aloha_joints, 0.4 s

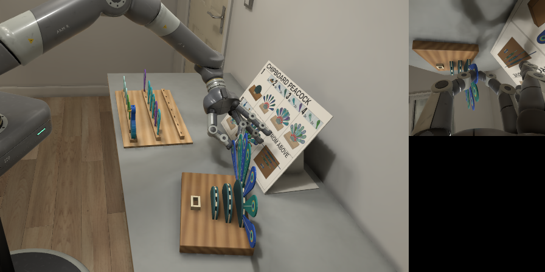R joints -59 60 -14 69 -66 86 21, 623 351 118, 47 -65 -60, 86 49 15, 0, tips 0 -13 175, 30 99 175, 0 8 178, -30 107 171. Torso joints 752. Base. Camera 672 -567 694, -12 84 -53, 97 21 11
[-1.022, 1.052, -0.240, 1.212, -1.155, 1.501, 0.359, 0.00, 0.000, -0.013, 0.175, 0.030, 0.099, 0.175, 0.000, 0.008, 0.178, -0.030, 0.107, 0.171, 0.752, 0.000, 0.000, 0.000]

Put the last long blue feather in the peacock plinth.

[-1.008, 1.061, -0.241, 1.202, -1.155, 1.487, 0.357, 0.00, 0.000, -0.005, 0.171, 0.030, 0.098, 0.175, 0.000, -0.006, 0.172, -0.030, 0.107, 0.171, 0.752, 0.000, 0.000, 0.000]
